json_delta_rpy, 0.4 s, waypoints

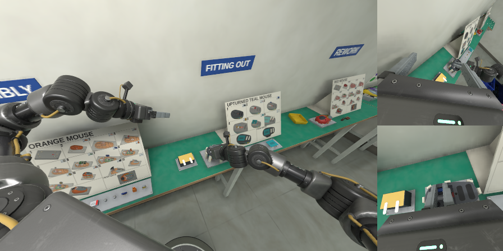R 600 53 78, 59 51 -63, 66 -75 0, 14. L 503 310 321, 77 -37 -52, -31 -93 21, 110. Base. Camera 129 29 642, 70 26 -66, 35 -94 0

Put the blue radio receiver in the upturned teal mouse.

{"right": {"position": {"x": 0.3, "y": 0.2, "z": 0.1}, "rotation": {"roll": 0.2, "pitch": 0.1, "yaw": 0.0}, "grip": 0.26}, "left": {"position": {"x": 0.1, "y": 0.0, "z": -0.1}}, "base": {"forward": -0.2, "left": 0.0, "turn_left": 0.0}}
